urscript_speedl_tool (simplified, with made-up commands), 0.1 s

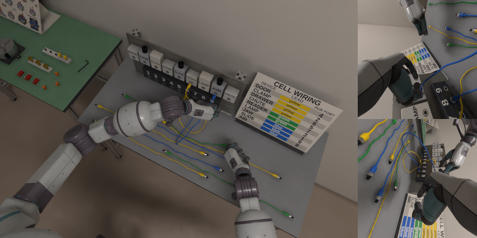R 296 1135 358, 55 62 56, -67 -7 74, 7, tips 24 39 133, 26 77 135, 8 55 93. L 141 1041 558, 35 61 71, -90 0 44, 4, tips 24 -41 134, 28 -76 135, 9 -55 82. Base. Camera 1279, 0 91 42, 100 0 0

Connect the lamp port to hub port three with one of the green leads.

right: speedl(in_tool([0.018, 0.036, 0.023, 0.30, -0.04, 0.20]), a=5)
right: rq_move(240)
right: set_thumb([0.000, 0.000, 0.000])
right: set_index([0.000, 0.000, 0.000])
right: set_middle([0.000, 0.000, 0.000])
left: speedl(in_tool([0.120, 0.089, -0.150, -0.42, -0.01, -0.34]), a=5)
left: rq_move(241)
left: set_thumb([0.000, 0.000, 0.000])
left: set_index([0.000, 0.000, 0.000])
left: set_middle([0.000, -0.003, 0.016])
set_base([0.000, 0.000, 0.00])
